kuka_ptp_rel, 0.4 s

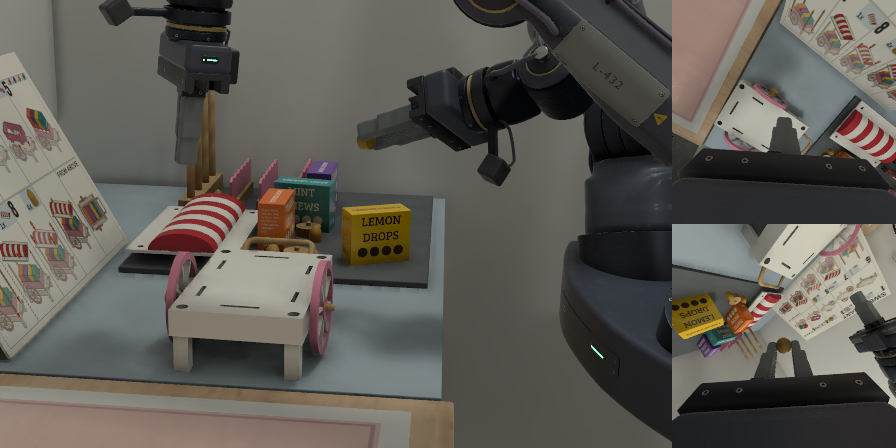R joints -45 32 12 125 -88 86 -11, 415 -78 209, 80 -47 -37, 59 65 47, 21. L joints -28 60 -5 35 -17 89 45, 625 -2 204, 10 1 -100, 33 -94 3, 0. Torso joints 453. Base. Camera 546 1111 444, -7 -96 -28, -100 7 2

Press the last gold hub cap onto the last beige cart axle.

R: PTP_REL {A1 -6.24, A2 14.46, A3 0.27, A4 -5.44, A5 -4.89, A6 2.47, A7 -4.37}
R: GRIP(0.0)
L: PTP_REL {A1 4.73, A2 1.18, A3 2.14, A4 2.67, A5 -1.80, A6 -6.85, A7 -17.98}
